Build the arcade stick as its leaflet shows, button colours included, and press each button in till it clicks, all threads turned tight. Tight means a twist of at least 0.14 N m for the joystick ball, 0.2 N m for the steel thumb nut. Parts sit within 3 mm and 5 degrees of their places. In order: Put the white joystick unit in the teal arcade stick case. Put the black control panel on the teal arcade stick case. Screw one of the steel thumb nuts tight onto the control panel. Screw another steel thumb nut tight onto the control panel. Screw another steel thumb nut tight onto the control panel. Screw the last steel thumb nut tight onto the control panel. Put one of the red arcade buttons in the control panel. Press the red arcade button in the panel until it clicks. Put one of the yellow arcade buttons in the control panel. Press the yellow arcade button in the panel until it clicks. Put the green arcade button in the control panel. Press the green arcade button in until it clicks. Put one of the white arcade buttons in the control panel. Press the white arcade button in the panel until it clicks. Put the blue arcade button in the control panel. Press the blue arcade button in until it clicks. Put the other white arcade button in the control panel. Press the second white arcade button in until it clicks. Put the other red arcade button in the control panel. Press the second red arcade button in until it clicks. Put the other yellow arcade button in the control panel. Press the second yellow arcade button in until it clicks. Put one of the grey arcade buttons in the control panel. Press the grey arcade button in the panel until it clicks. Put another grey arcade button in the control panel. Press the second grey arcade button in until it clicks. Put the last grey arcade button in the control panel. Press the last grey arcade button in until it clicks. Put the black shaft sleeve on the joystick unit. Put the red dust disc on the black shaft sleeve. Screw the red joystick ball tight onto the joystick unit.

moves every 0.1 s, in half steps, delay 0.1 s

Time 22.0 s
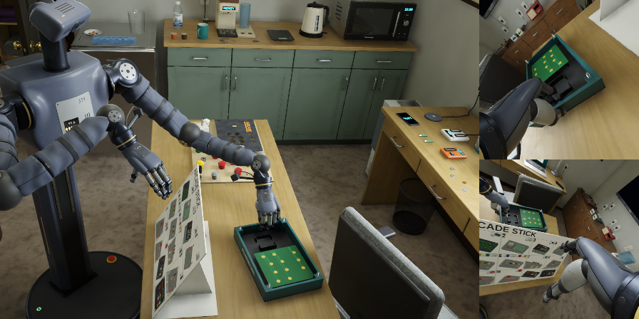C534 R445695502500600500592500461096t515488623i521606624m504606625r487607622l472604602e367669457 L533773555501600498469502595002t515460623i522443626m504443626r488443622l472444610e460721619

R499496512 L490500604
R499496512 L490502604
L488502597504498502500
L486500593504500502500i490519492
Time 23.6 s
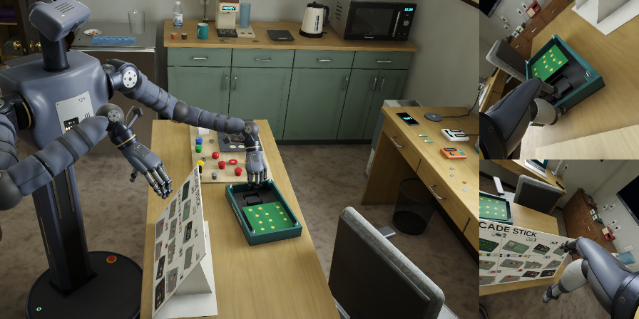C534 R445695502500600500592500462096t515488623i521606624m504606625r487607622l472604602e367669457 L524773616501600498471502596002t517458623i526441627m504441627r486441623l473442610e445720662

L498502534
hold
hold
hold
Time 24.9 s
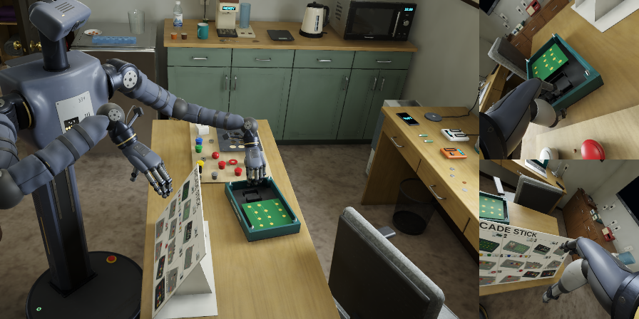C534 R445694503500600500592500462096t515488623i521606624m504606625r487607622l472604602e367669457 L523771621500600499470501595021t517466624i527430627m503430628r486431623l473431610e443718666

L471466556500474500500t499525501i493474496m501475495r502478497l500481498
L464476564500466500500t499516500i493481497m501481495l500491499
L464484566500462500500i499497501m500495500r501496500
L462488572500462500500i501507503m499505503r500502501l500499500
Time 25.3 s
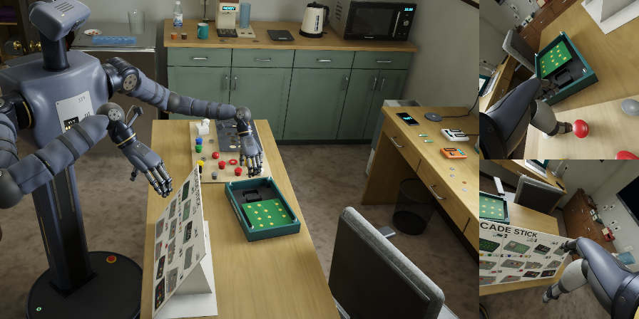C534 R445694503500600500592500462096t515488623i521606624m504606625r487607622l472604602e367669457 L517764632500600499456501590080t515496625i519400622m505401622r488404620l473407608e433716675

L459490580502462500500t500501500i503509503m499508504r499504501
L455490583502462500500m500506502
L453490583500460502500
L455492583500460502500m500501500
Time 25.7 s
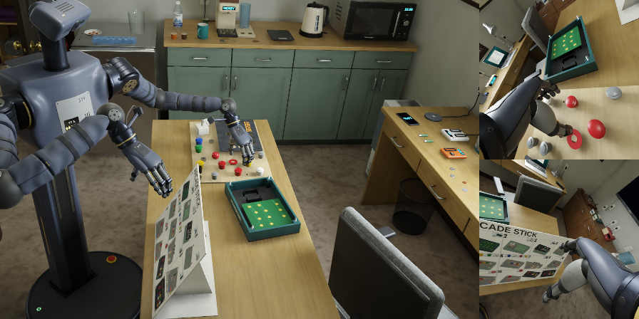C534 R445694503500600500592500462096t515488623i521606624m504606625r487607622l472604602e367669457 L509762649501600500432501573077t515498625i521407625m504406625r488407621l473407608e417717682

L455492583500462500500
L455492583502462500500
L455492583502462502500
L455492583500462502500
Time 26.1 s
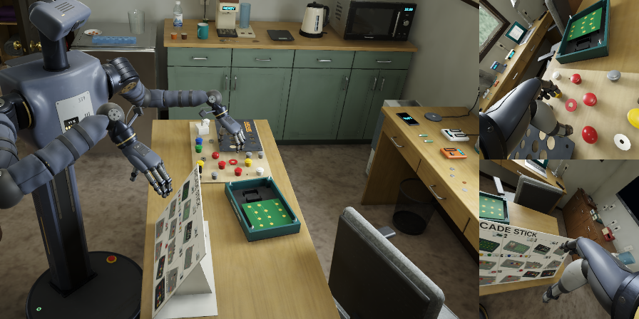C534 R445694503500600500592500462096t515488623i521606624m504606625r487607622l472604602e367669457 L499760667501600500414501551076t515498625i521407625m504408625r487407621l473407608e401718684

L455492583500462500500
L455492583500462500500
L455490583502462500500
L455490583502462500500
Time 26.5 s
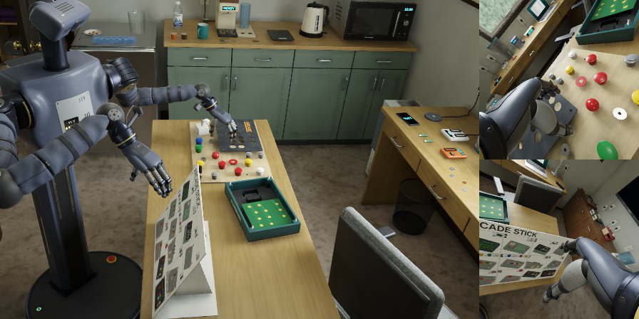C534 R445694503500600500592500462096t515488623i521606624m504606625r487607622l472604602e367669457 L490758685501600499403501524076t515498625i521407625m504408625r487407621l473407608e389718683

L455490583500462500500
L455492583500462500500
L457492582500462502500e477502491
L459494578502460502500
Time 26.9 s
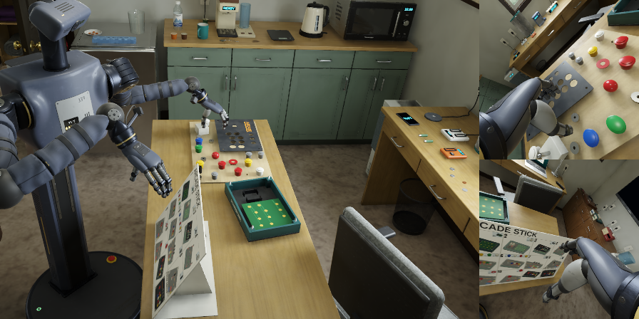C534 R445694503500600500592500462096t515488623i521606624m504606625r487607622l472604602e367669457 L480756703501600500400501496076t515498625i521407625m504407625r487407621l473407608e380717681

L464496570502462500500
L466498560502464500500
L471498552500468500500
L477504545500480500500
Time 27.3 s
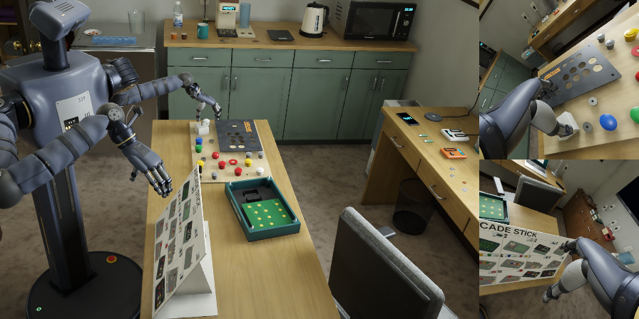C534 R445694503500600500592500462096t515488623i521606624m504606625r487607622l472604602e367669457 L472755718500600500405501469076t515498625i521407625m504407625r487407621l473407608e377718680

L480510537
L489506523
L496502508
hold
